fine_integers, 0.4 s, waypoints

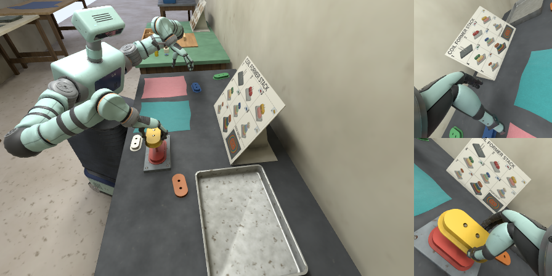R 600 -264 913, -5 12 -99, 87 49 2, 47, tips 13 8 105, 18 65 105, 3 70 105. L 501 175 986, 0 0 -100, -100 0 0, 81, tips 13 10 103, 18 -89 104, 3 -90 105. Base. Camera 975 -701 1403, -26 69 -67, 93 36 0
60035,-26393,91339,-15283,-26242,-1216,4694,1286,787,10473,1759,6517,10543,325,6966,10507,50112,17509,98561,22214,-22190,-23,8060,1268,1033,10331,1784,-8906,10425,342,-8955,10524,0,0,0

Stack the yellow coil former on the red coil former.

60082,-26402,85777,-15283,-26236,-1224,3236,1459,3756,9860,1677,4783,10121,355,5818,10274,50130,17504,98556,22222,-22191,-13,8060,1268,1033,10331,1784,-8906,10425,341,-8955,10524,5,3,-3
